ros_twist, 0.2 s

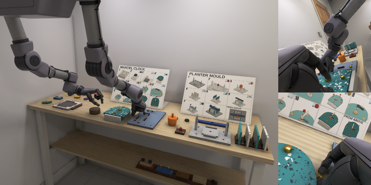R 488 -203 17, 5 28 -96, 99 -12 2, 1, tips 15 34 124, 21 57 125, 5 44 68, -11 41 61, -27 39 55. L 379 -18 95, 1 -65 -76, -43 68 -59, 6, tips 15 -32 124, 22 -61 125, 5 -44 74, -11 -40 66, -27 -38 59. Base. Camera -583 -695 511, 88 38 -28, 40 -92 2

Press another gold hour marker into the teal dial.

right_twist: {linear: {x: 0.043, y: 0.009, z: 0.002}, angular: {x: -0.14, y: -0.02, z: 0.19}}
right_gripper: {position: 0.000}
right_thumb: {thumb_x: 0.000, thumb_y: 0.000, thumb_z: 0.000}
right_index: {index_x: 0.000, index_y: 0.000, index_z: 0.000}
right_middle: {middle_x: 0.000, middle_y: 0.000, middle_z: 0.000}
right_ring: {ring_x: 0.000, ring_y: 0.000, ring_z: 0.000}
right_little: {little_x: 0.000, little_y: 0.000, little_z: 0.000}
left_twist: {linear: {x: 0.000, y: 0.000, z: 0.000}, angular: {x: 0.00, y: 0.00, z: 0.00}}
left_gripper: {position: 0.005}
left_thumb: {thumb_x: 0.000, thumb_y: 0.000, thumb_z: 0.000}
left_index: {index_x: 0.000, index_y: 0.000, index_z: 0.000}
left_middle: {middle_x: 0.000, middle_y: 0.000, middle_z: 0.000}
left_ring: {ring_x: 0.000, ring_y: 0.000, ring_z: 0.000}
left_little: {little_x: 0.000, little_y: 0.000, little_z: 0.000}
cmd_vel: {linear: {x: 0.000, y: 0.000}, angular: {z: 0.00}}
